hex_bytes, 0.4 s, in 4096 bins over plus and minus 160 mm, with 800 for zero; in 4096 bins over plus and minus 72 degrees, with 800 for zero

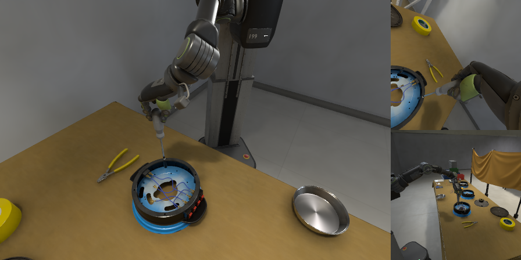R -100 317 416, 0 99 14, -95 -4 32, 18, tips 18 32 113, 25 65 113, 9 66 114, -12 41 61, -26 46 51. Camera 579, 1 66 75, 100 -2 0

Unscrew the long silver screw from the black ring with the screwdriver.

81B8098447C281964FF7C800800800800800800800800800800800800800800800
